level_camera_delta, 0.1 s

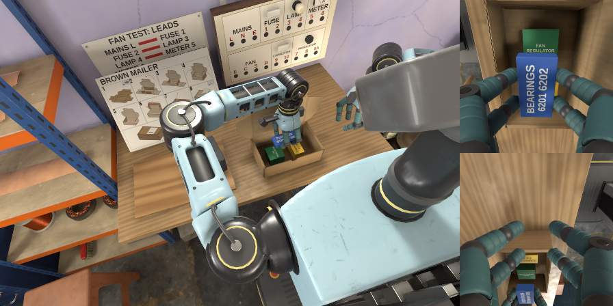R 306 646 534, -20 98 -6, 29 0 -96, 26, tips 19 -21 131, 19 21 131, -19 22 131, -19 -22 131. L 103 665 502, -1 100 -1, -28 1 96, 35, tips 19 26 130, 19 -25 130, -19 -25 131, -19 26 131. Base. Camera 1559, -10 82 56, 99 12 0

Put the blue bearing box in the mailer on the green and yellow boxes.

R499500499500500500501i500501500m500500500r500500500 L503501501501500499485t500491498i500514497m500515496r500486496 B500500500
